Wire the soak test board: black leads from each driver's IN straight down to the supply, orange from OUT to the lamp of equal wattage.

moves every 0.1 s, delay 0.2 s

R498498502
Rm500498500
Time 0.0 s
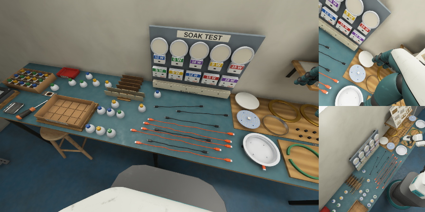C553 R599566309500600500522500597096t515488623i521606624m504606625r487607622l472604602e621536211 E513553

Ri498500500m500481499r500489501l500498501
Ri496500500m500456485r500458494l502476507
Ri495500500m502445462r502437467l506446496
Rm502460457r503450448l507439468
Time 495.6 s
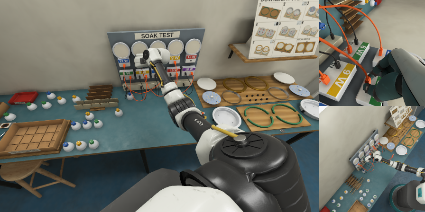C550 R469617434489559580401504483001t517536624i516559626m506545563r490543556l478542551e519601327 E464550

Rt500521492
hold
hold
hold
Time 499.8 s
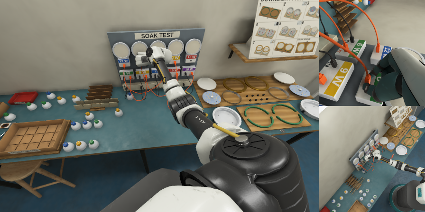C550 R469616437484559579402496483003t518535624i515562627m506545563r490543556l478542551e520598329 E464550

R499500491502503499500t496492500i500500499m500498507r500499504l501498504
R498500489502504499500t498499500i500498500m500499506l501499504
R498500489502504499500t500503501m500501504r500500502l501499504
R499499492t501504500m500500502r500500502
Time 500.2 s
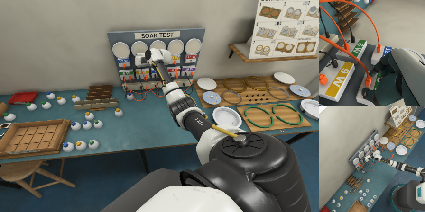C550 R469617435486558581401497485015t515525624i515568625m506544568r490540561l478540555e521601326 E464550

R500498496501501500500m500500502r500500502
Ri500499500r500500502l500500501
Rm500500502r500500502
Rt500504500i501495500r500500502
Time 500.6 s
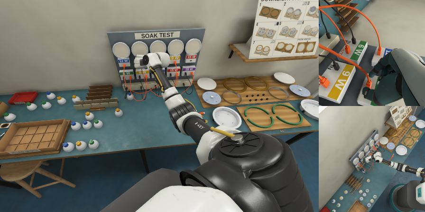C550 R469617432490556582401498489011t515528624i515566625m507544573r490540564l479539559e521605323 E464550

hold
Ri500495500
Rt500503500i500495500
Rt500503500i500495500
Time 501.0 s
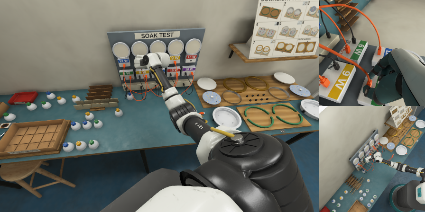C550 R469617432490556582401498489006t515532624i516562625m507544574r490540566l479539560e521605323 E464550

Rt500504500
Rt500505499i501494498m500500499
Rt501516494i503483493m500500497r500500498l500501498
Rt503527488i505473487r500500497l501500497
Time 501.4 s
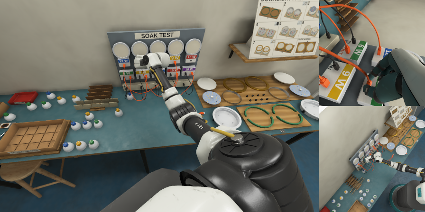C550 R469617432490556582401498489002t515533625i516559626m507544574r490540566l479539560e521605323 E464550

Rt503528487i505473486m500500497l501501497
Rt503524489i505476488m500500497r500500497l501501497
Rt502525489i504475487m500500497r500500497
Rt503526488i505474486m500500497l500500498
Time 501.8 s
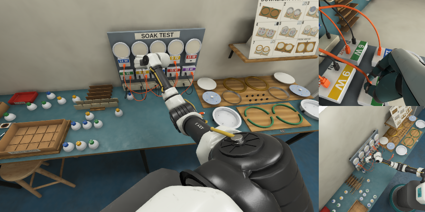C550 R469617432490556582401498489000t516537623i517554624m507544571r490540563l479540557e521605323 E464550

R500497502t503527488i505474486m500500497r500500497l500500498
R500497503
R501497505m500500497r500501497l500501498
R501498506
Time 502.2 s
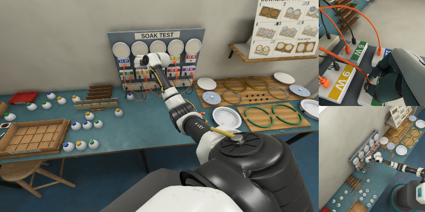C550 R469617433490556582401498489000t516537623i517553624m507544567r490540559l479540554e521605324 E464550

R501498508m500500497l500501498
R501498509m500501498r499501499
R501498511
R501498512
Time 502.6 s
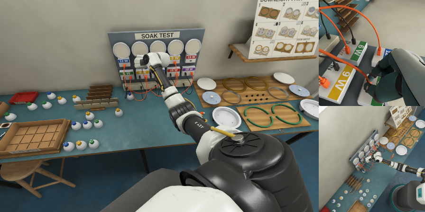C550 R469617434489557582401498489000t516537623i517553624m507544564r490541557l478541552e520604325 E464550

Rr500501499
hold
hold
R500498508t502525489i504477489
R500498505501500500500t500512496i501491496m500499504r500499502l501498502
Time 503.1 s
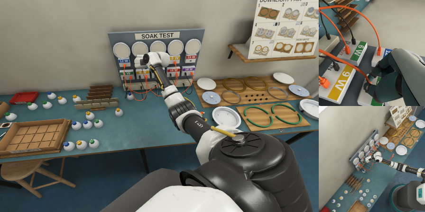C550 R469617435489557581401498488000t516537623i517553624m507545563r490542556l478542551e520603327 E464550

R500498502t499497500i498507500m500497506r500498507l501498506
R500498501500500500500t499492501i498513501m500499506r500498509l500499505
R499498500t499490501i498514502l500499503
Rt499491501i498514503m500500502r500500504l500500502
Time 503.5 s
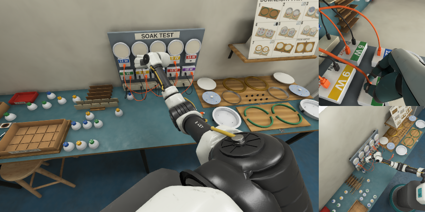C550 R469617433489557581401498488000t516537623i517554624m507543567r490541559l479540553e521604325 E464550

R499499500501501499500t500497500i499505501m499500502
R500498500502501498500t500501500i500499500m499500502l500500502
R500498499m500500502
Rt500501500m500500502
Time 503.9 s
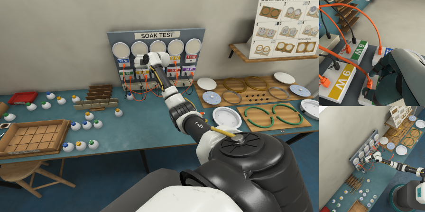C550 R469618433490557582401498489014t515527624i515568626m507543571r490540566l478539558e520604324 E464550

Ri500498500m500500502l501500501
Rm500501502
Rt500498500i500501500
R500497497
R500496496
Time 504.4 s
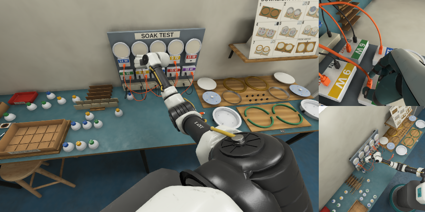C550 R469618433491556582401500489011t515528624i515565626m506543574r490540566l479539559e520604324 E464550

R500495494
R501494492
R501492489
R502490487
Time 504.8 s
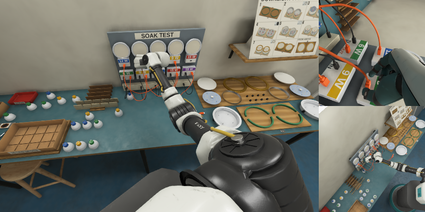C550 R469617432491556582401500489014t515527624i515567626m506544574r490540566l479539559e520605323 E464550

R504487483500501500500
R509486480500503500500
R519486475500507500500
R528489471500512499500
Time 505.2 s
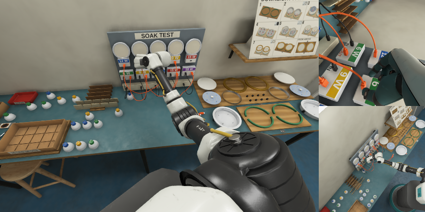C550 R470613426492556582400500490014t515527624i515567626m506544574r490540566l479539559e523608321 E464550

R536496471499515499500
R540503473499518500500
R542509477499519499500
R543512479500519499500
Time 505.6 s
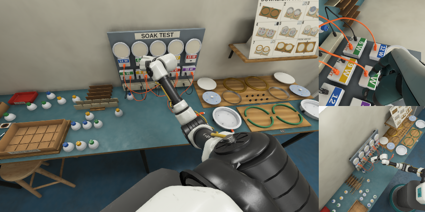C550 R484610416507557582400500508014t515526624i515567626m506544574r490540566l479539559e533615314 E464550

R542514481500519499500
R543516481500520499500
R542517483500520499500
R542518483500519499500
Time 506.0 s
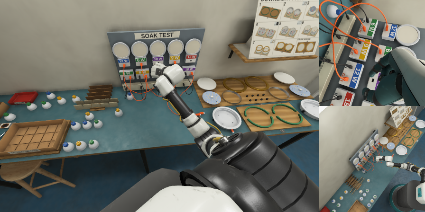C550 R503616407529557577406501535014t515526624i515567626m506544574r490540566l479539559e547621304 E464550

R542520484500519499500
R542521485500519499500
R542522485500519499500
R542523485500519499500
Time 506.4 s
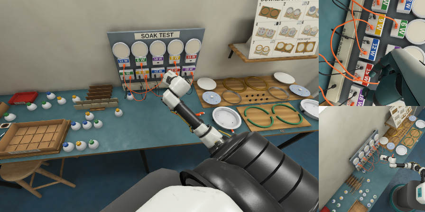C550 R522625400550557566420502559014t515526624i515567626m506544574r490540566l479539559e559621295 E464550

R542524485501519499500
R542525485501519499500
R541526486501519500500
R541529486501519500500
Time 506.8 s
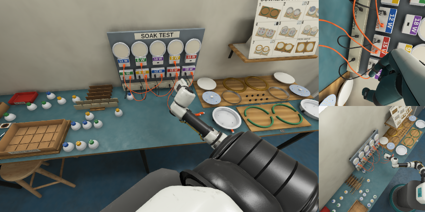C550 R540635393566556550439502579014t515526624i515567626m506544574r490540566l479539559e569619289 E464550

R539531487502517500500
R536532487501516500500
R530532489500513500500
R522529491500510500500
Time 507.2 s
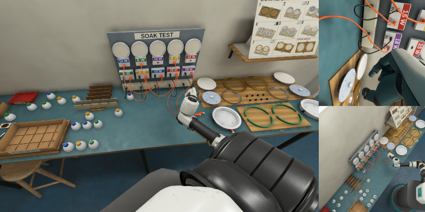C550 R558648387576556533461500592014t515526624i515567626m506544574r490540566l479539559e575618284 E464550

R513525494500506500500
R506518496500503500500
R502509498
hold
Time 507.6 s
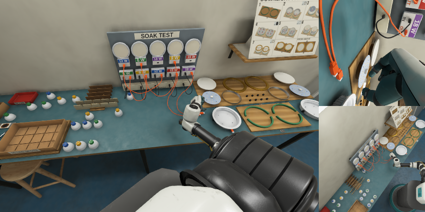C550 R567660383580556522473500596014t515526624i515567626m506544574r490540566l479539559e574619281 E464550

hold
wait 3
R498499501
hold
hold
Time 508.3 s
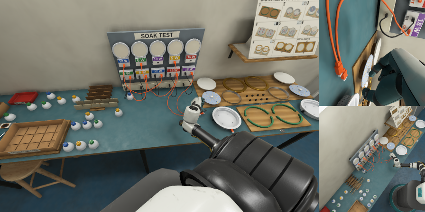C550 R568662383580556522473500596014t515526624i515567626m506544574r490540566l479539559e573620280 E464550

hold
R499509500500501500500
R499521500500502500500
R498528499
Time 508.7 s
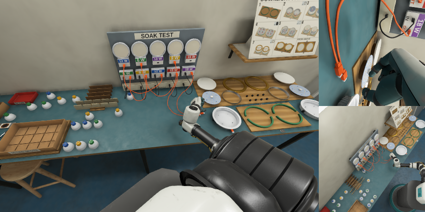C550 R567662383580556522474500596014t515526624i515567626m506544574r490540566l479539559e572620280 E464550

R498528499500501500500
R499522500
R500515500
R499507500
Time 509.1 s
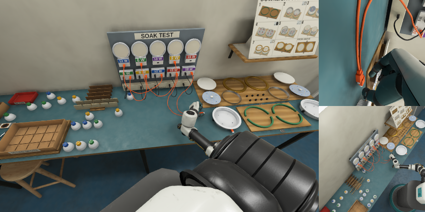C550 R567674383580556520476500597014t515526624i515567626m506544574r490540566l479539559e566624280 E464550

hold
Ri500501500
hold
Rt502505500i501495500
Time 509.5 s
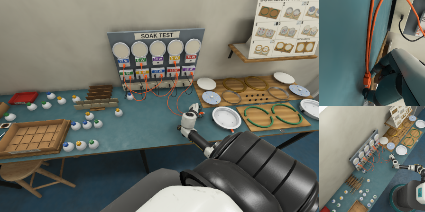C550 R567677384581556520476499597014t514526624i515567625m506544574r490540566l479539559e563625280 E464550

Rt501505500
Rt501505500i501494500
Rt501505500i501492499
R500501498t501504500i501492499
Rt501505500i501492499
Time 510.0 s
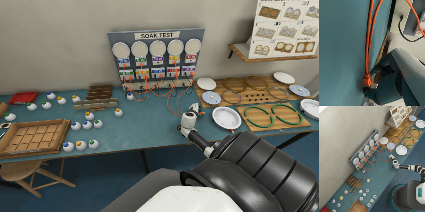C550 R567677384580556521476499597009t514531624i515565626m506544574r490540566l479539559e563625280 E464550

Rt501505500i501492499
Rt500505500i501492499
Rt501503499i501493498
Rt501509497i502487496m500500498r500500498l500500499
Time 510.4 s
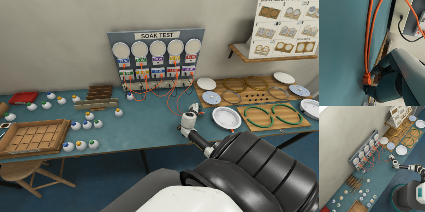C550 R567677384580556521476499597003t514534625i515561627m506544574r490540566l479539559e564625280 E464550

Rt502515494i503481493m500500497r500500497l500500497
Rt502517494i504480492m500500497l501500497
R500500498i504479492m500500497r500500497
R500490499m500500497r500500497l501501498
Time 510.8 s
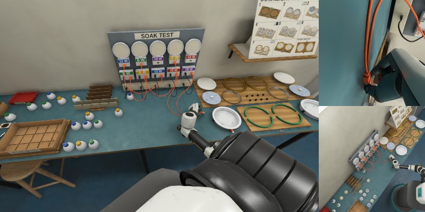C550 R567677384580556521476499597001t515536624i515560626m506544572r490540564l479539557e564625280 E464550

R498478500499499500500m500500497l500500498
R494463505500496499500t502514495i501482493m500500497r500500497l500500498
R489457508500493498500t502509497i500488496m500500497l500500498
R485453511499490498500t503508498i501490497m500500497r500501497l500501498
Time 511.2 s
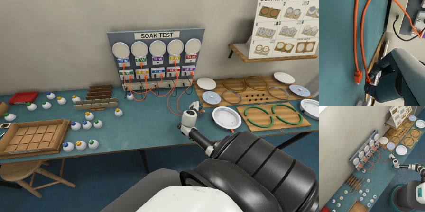C550 R567671384580556522474499597001t514536624i517559626m506544569r490540561l479540555e566624280 E464550

R481452513498487498500m500500497l500501498
R478452515498485498500m500500497r500501498
R476454516497484498500t501510497r500501499l500501499
R474454517497482498500
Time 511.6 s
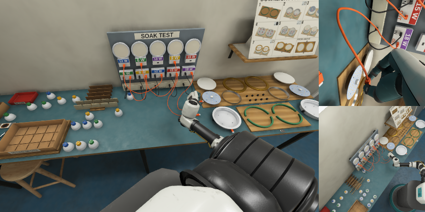C550 R560652389577554534459502591002t515534625i516559626m507544565r490541558l479541552e573619283 E464550

R472456517497482499500t501511497r499501499
R471459517497482499500t502512496i502488496m500501500
R470461517497481499500t502514495i502486495r500501499
R469463517498481499500t502516495i502485495m500501499r500501499
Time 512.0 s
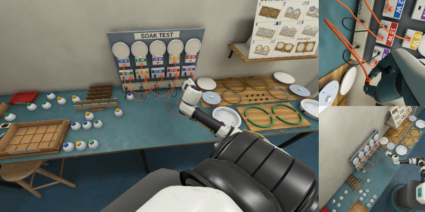C550 R549633397568554550437507578002t515535625i516559626m507544563r490542557l478541552e579611291 E464550

R469466517498482500500t502517494i503483493
R469469517498481501500t502519494i503481493
R469472517498481501500
R469475517499481501500t503518494l500500499
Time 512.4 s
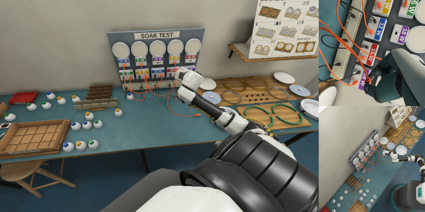C550 R536619405552556564419510558002t515535624i516558626m507546563r490543556l478541551e580605301 E464550

R469479517499481502500
R470483516499481502500
R470486517499481503500
R469491518500481503500
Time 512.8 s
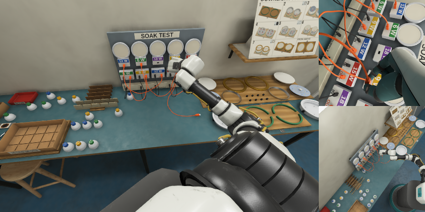C550 R522610413532558575406509533002t515535625i516559626m507545563r490543556l478541551e575602309 E464550

R468497519500481503500
R468504520501481504500
R468510521501482504500
R473515522501485504500
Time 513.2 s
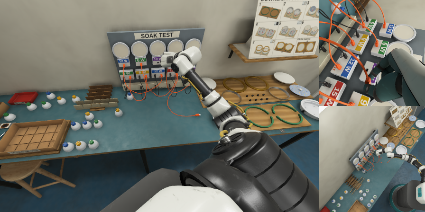C550 R509607421508559580400505506002t515535625i516559626m507545563r490543556l478541551e564603316 E464550

R478517521501489503500
R486515517501494502500
R492510512501497501500
R497504505t502515495i503484494
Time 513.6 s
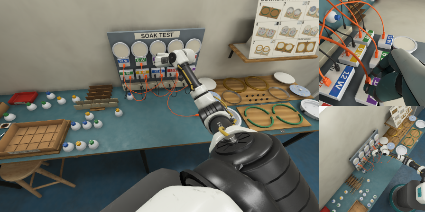C550 R497615431489559580401500487001t515535625i516558626m507545563r490543556l478541551e550603322 E464550

R499500500t501510497i502489497
Rt501509497i501491497
Rm500499501l500500501
hold
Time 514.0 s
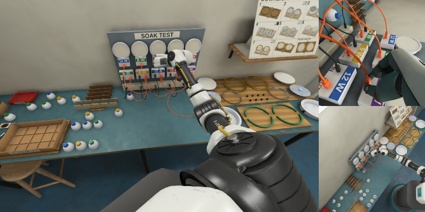C550 R496617434488558581401500485002t515535625i516559626m507545563r490543556l478541551e545602325 E464550

hold
R500498498
R501497497
hold
hold
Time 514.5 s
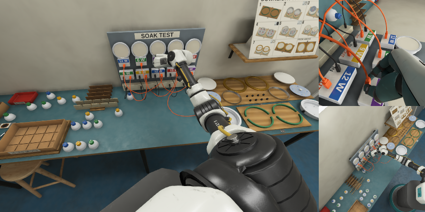C550 R496617434488558581401500485002t515535624i516559626m507545563r490543556l478541551e545602325 E464550

hold
R499498502500497502500
R499498504499495504500t502511497i502489497l501500500
R500497505
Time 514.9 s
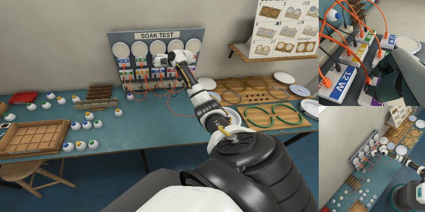C550 R496617433487558580401499485002t515535624i516559626m507545563r490543556l478541551e546602324 E464550

R499497503500499501500m500501499
R498497503
R498497504
Rt501512496i502488496
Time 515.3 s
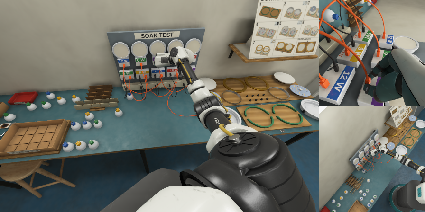C550 R496617436482558579402496481002t515535625i516559626m507545563r490543556l478541551e544599327 E464550

Rt500514495i502486495
Rt500516495i502484494
Rt500517494i502482493
Rt501519493i503480492
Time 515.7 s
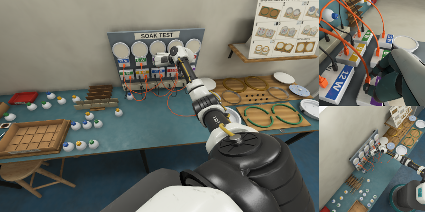C550 R496617437482558579402496481002t516535624i516559626m507545563r490543556l478541551e543598328 E464550

Rt501521492i504479491
hold
hold
hold
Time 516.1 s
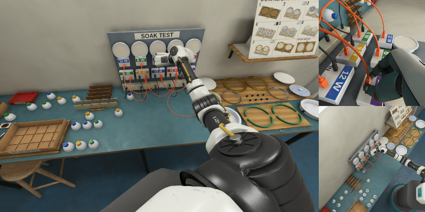C550 R496617437482558579402496481001t516535624i517558626m507545563r490543556l478541551e543598328 E464550

R500499498
R500499496
R500498496502499500500
R500497498504498501500t504514495i500484494
